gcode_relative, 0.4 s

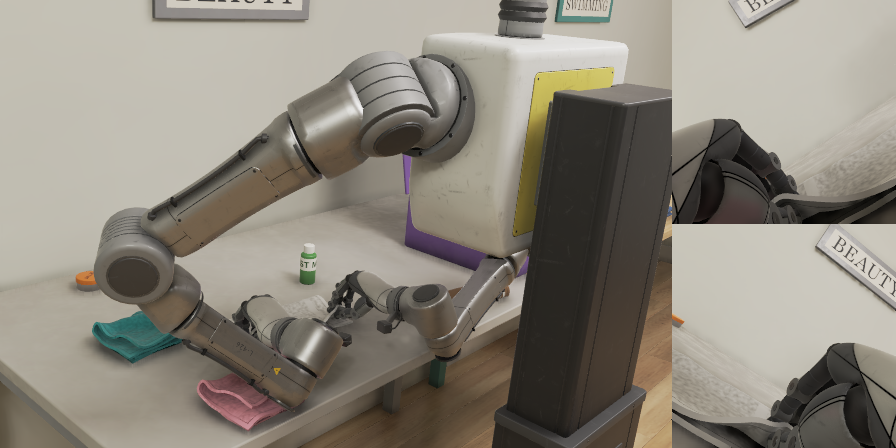R 425 -72 27, 66 2 -75, 75 -7 66, 0, tips 18 47 133, 26 60 137, 6 60 136, -11 53 131. L 448 130 27, 65 -14 -75, -75 7 -66, 0, tips 18 -47 133, 26 -60 136, 6 -59 135, -11 -54 131. Base. Camera -529 952 667, 66 -69 -31, -71 -70 7

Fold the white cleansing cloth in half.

T1 G91 G1 X0.0 Y0.0 Z0.0 A0.0 B0.0 C0.0 S3.8
T1 M100 (thumb) -1.1 -14.8 4.9
T1 M100 (index) 0.3 8.2 2.4
T1 M100 (middle) 0.0 2.9 1.0
T1 M100 (ring) 0.0 4.5 0.0
T2 G91 G1 X0.0 Y0.0 Z0.0 A0.0 B0.0 C0.0 S3.6
T2 M100 (thumb) -1.2 14.5 4.1
T2 M100 (index) 1.7 -7.1 2.0
T2 M100 (middle) 1.0 -3.0 1.0
T2 M100 (ring) 0.0 -3.0 0.0
